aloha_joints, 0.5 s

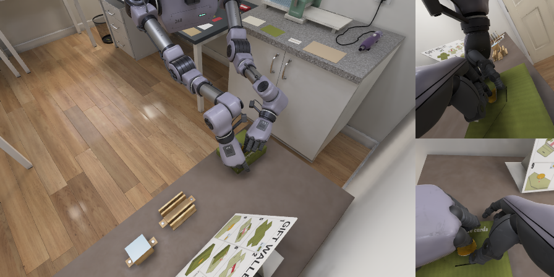R joints 56 -10 44 3 -73 31, 724 -109 37, -16 44 -89, 93 -23 -29, 56, tips 15 -2 125, 25 93 126, 5 44 74, -11 40 66, -27 38 59. L joints 53 -18 45 38 -60 -56, 707 -79 49, 18 -37 -91, -46 79 -41, 0, tips 21 -44 80, 20 -46 124, 5 -44 75, -11 -40 66, -27 -37 60. Torso joints 443. Base. Camera 1095 -438 765, -56 28 -78, 47 88 -2
[0.923, -0.311, 0.783, 0.670, -1.050, -0.986, 0.00, 0.021, -0.044, 0.080, 0.020, -0.046, 0.124, 0.005, -0.044, 0.075, -0.011, -0.040, 0.066, -0.027, -0.037, 0.060, 0.976, -0.173, 0.761, 0.060, -1.273, 0.547, 0.58, 0.015, -0.002, 0.125, 0.025, 0.093, 0.126, 0.005, 0.044, 0.074, -0.011, 0.040, 0.066, -0.027, 0.038, 0.059, 0.443, 0.000, 0.000, 0.000]

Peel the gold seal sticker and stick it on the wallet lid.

[0.920, -0.311, 0.781, 0.668, -1.049, -0.988, 0.00, 0.021, -0.044, 0.081, 0.020, -0.049, 0.125, 0.005, -0.043, 0.075, -0.011, -0.040, 0.066, -0.027, -0.037, 0.060, 0.949, -0.175, 0.815, 0.055, -1.301, 0.547, 0.57, 0.015, -0.002, 0.125, 0.024, 0.093, 0.125, 0.005, 0.044, 0.074, -0.012, 0.040, 0.065, -0.027, 0.038, 0.059, 0.443, 0.000, 0.000, 0.000]
